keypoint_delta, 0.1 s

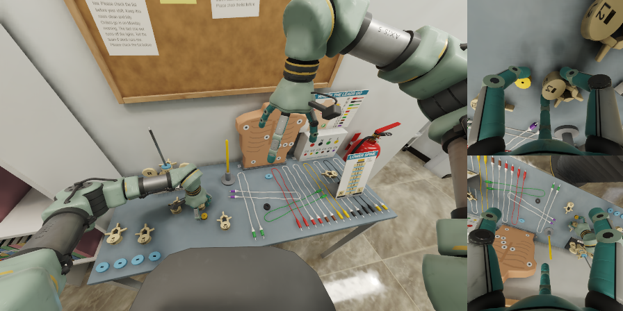R 126 250 325, 0 100 0, -100 0 -2, 142, tips 0 -82 147, 71 41 147, -71 41 147. L -156 670 346, 0 100 -1, -92 1 40, 56, tips 0 36 147, 31 -18 147, -31 -18 147. Base. Camera 1469, 0 69 72, 100 0 0

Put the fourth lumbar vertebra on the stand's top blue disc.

R500500500t500500500 L500500500511500495489500505t500495499i493504498m507504498 B500500500
